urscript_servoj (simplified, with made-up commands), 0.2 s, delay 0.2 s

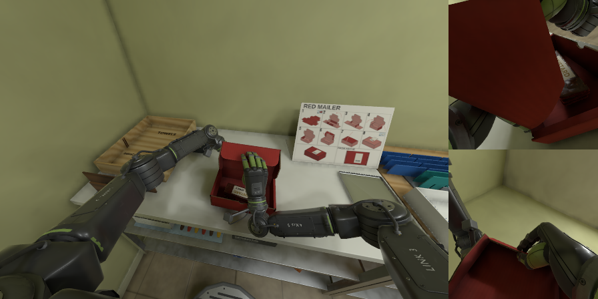R joints 66 20 -116 97 -75 -96 121, 502 14 198, 95 31 8, -8 0 100, 3, tips 13 37 124, 21 52 125, 3 57 127, -14 58 125, -28 53 109. L joints 69 16 -71 45 113 -70 -72, 569 39 42, -9 -17 -98, -1 98 -17, 96, tips 14 12 123, 21 -105 124, 4 -106 126, -13 -107 122, -28 -103 103. Torso joints 452. Base. Camera 105 16 579, 74 14 -66, 18 -98 0
right: servoj([1.1495, 0.3569, -2.0260, 1.7009, -1.3155, -1.6729, 2.1122])
right: rq_move(248)
right: set_thumb([0.013, 0.037, 0.124])
right: set_index([0.021, 0.052, 0.125])
right: set_middle([0.003, 0.057, 0.127])
right: set_ring([-0.014, 0.058, 0.125])
right: set_little([-0.028, 0.053, 0.109])
left: servoj([1.1967, 0.2801, -1.2384, 0.7820, 1.9738, -1.2296, -1.2636])
left: rq_move(0)
left: set_thumb([0.014, 0.012, 0.123])
left: set_index([0.021, -0.105, 0.124])
left: set_middle([0.004, -0.106, 0.126])
left: set_ring([-0.013, -0.107, 0.122])
left: set_little([-0.028, -0.103, 0.103])
set_torso([0.452])
set_base([0.000, 0.000, 0.0000])

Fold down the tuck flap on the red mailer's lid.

right: servoj([1.1524, 0.3874, -1.9973, 1.8233, -1.2253, -1.6482, 2.0486])
right: rq_move(255)
right: set_thumb([0.014, 0.041, 0.123])
right: set_index([0.021, 0.050, 0.124])
right: set_middle([0.003, 0.055, 0.126])
right: set_ring([-0.014, 0.055, 0.124])
right: set_little([-0.028, 0.052, 0.109])
left: servoj([1.1942, 0.2893, -1.2400, 0.8039, 1.9688, -1.2182, -1.2558])
left: set_thumb([0.016, 0.012, 0.123])
left: set_index([0.021, -0.105, 0.125])
left: set_little([-0.028, -0.104, 0.102])
set_base([0.000, 0.000, 0.0003])
